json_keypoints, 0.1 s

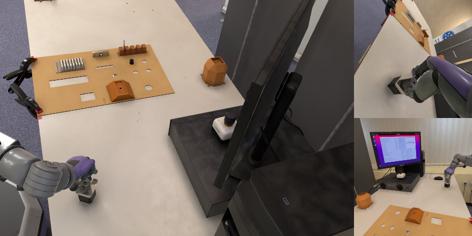R 127 -598 87, 12 -25 -96, 94 35 3, 22, tips 15 27 122, 24 63 123, 6 64 123, -8 29 64, -17 31 56. Camera -255 -962 921, 66 21 -73, 41 -90 11
{"arm": {"points": [111.8, -568.5, 202.2, 106.8, -605.7, 86.3, 146.2, -591.1, 87.5], "thumb": [15.2, 26.8, 121.8], "index": [23.6, 63.4, 123.0], "middle": [6.0, 64.1, 122.6], "ring": [-7.9, 28.6, 63.9], "little": [-17.4, 31.0, 56.4]}}

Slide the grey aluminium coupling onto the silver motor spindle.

{"arm": {"points": [112.0, -568.3, 200.6, 113.8, -603.2, 85.0, 139.8, -593.6, 85.8], "thumb": [16.1, 31.8, 120.8], "index": [23.1, 59.9, 122.5], "middle": [6.0, 61.1, 122.1], "ring": [-8.2, 28.7, 62.6], "little": [-16.0, 31.2, 56.7]}}
